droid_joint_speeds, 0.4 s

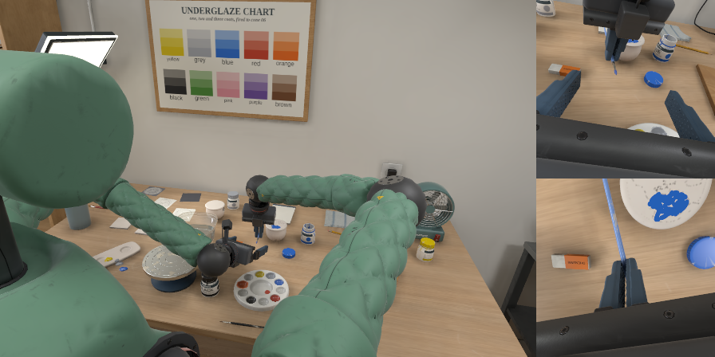R joints 94 10 -110 79 -92 63 -126, 882 142 818, 20 9 -98, 30 -95 -3, 4. L joints 88 41 -116 125 -1 -81 -70, 756 114 858, 94 0 -34, 0 -100 0, 104. Torso joints 606. Base. Camera -60 -326 1501, 83 38 -40, 43 -90 2

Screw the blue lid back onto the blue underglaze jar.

[-0.11, -0.03, -0.07, -0.04, -0.13, -0.11, -0.14, 1.00, 0.00, 0.00, 0.00, 0.00, 0.00, 0.00, 0.00, 0.05, 0.000, 0.000, 0.000, 0.000]
